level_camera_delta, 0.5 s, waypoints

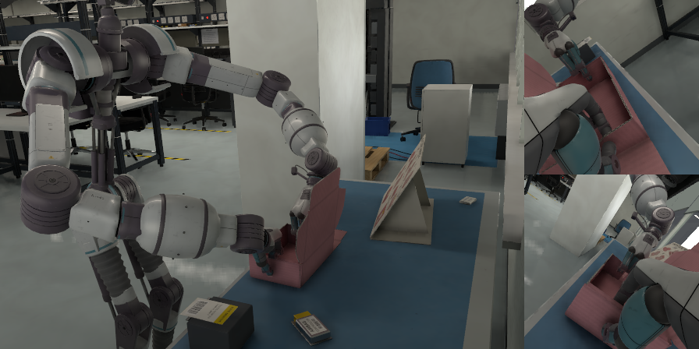R -12 663 1228, 12 96 26, 39 -29 88, 3, tips 22 42 152, 24 73 154, 9 57 79. L 93 678 1439, 0 100 1, 47 0 88, 0, tips 24 -46 132, 28 -65 134, 9 -56 78. Base. Camera 714, -2 30 95, 100 6 0

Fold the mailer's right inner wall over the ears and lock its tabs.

R500518501501500500498t501506498i500500500m500500500 L500507501500500500500t502485493i503514492m500500500 B500500500
